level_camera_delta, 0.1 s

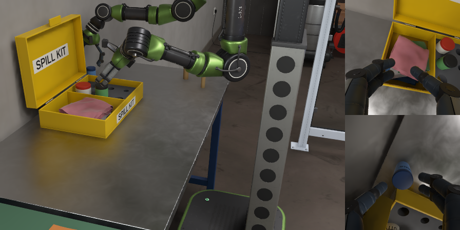R -347 607 1797, 0 100 0, 95 0 31, 54, tips 0 -35 145, 12 35 147, -12 35 146. L -221 512 1355, -62 77 18, 16 -10 98, 26, tips 0 22 145, 12 -21 147, -12 -21 146. Base. Camera 713, 2 43 90, 100 -4 0

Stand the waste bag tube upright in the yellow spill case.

R500519501501500500497t500499500i500499500m500499500 L500500500500500500501t500501500i500500500m500500500 B500500500
